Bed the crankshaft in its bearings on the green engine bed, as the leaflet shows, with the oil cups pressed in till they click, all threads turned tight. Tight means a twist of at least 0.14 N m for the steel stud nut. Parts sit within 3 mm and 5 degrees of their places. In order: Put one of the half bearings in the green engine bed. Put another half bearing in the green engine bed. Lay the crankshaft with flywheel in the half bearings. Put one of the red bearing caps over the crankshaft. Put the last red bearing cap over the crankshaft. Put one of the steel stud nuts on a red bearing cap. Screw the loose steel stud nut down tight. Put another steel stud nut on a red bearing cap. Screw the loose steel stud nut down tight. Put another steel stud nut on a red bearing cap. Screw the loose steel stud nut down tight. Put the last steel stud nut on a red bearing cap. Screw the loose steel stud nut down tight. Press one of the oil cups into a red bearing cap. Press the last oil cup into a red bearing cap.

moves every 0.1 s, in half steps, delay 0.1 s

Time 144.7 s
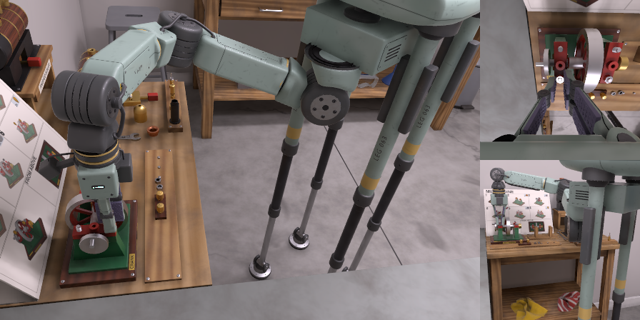C541 R453636364500600500483500599012e472591451

R500500496500606500500
R498500497500606500500e505486497
R499500498500570500500
R500500500500522500510
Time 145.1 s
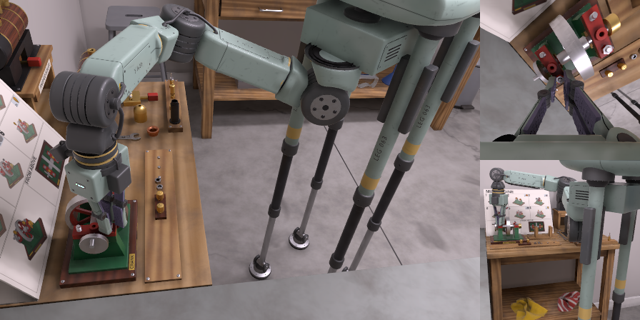C541 R453637363500600500555500583012e473588450

R501500502500462500506
R502500503500414500500
R500500504500390500500
R500500504500392500500
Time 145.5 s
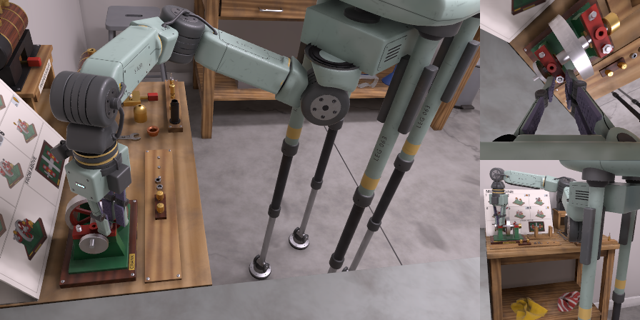C541 R453637363500600500533500594019e473589450

R499502503500420500500
R498500501500458500491
R502500499500524500500
R502500496500580500500
